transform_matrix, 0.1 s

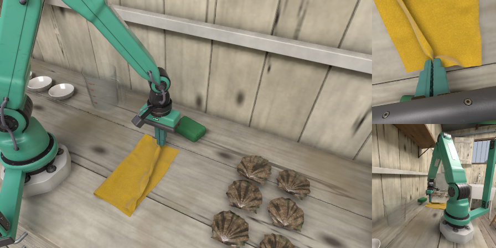R 359 -15 35, 0 0 -100, -72 69 0, 2. Camera 230 -590 607, 26 71 -65, 95 -32 3
matrix: -0.692 -0.721 -0.005 0.359 -0.721 0.692 0.000 -0.015 0.003 0.004 -1.000 0.035; gripper: 0.002

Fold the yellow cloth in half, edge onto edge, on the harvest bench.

matrix: -0.715 -0.700 -0.002 0.361 -0.700 0.715 0.000 -0.016 0.001 0.002 -1.000 0.032
